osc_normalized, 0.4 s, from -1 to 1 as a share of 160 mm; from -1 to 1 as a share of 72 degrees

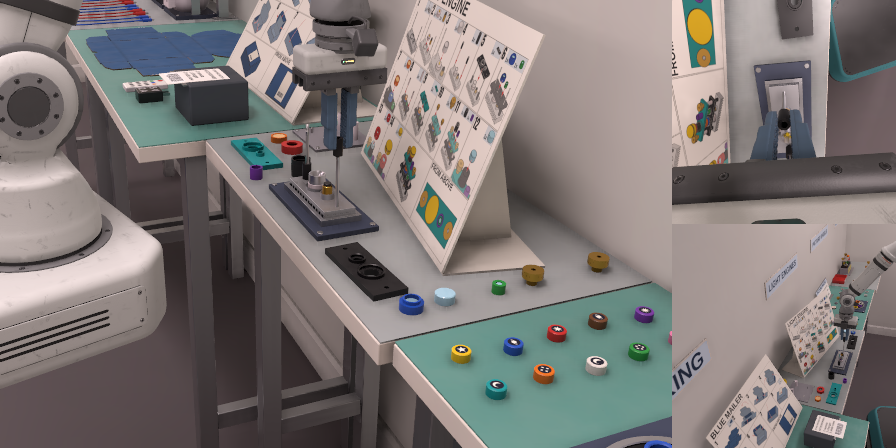R 455 -31 124, 0 0 -100, -97 25 0, 12. Base. Camera -191 -827 481, 57 70 -42, 78 -62 2

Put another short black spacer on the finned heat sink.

[0.000, 0.000, -0.030, 0.000, 0.000, 0.000, 0.82, 0.000, 0.000, 0.000]
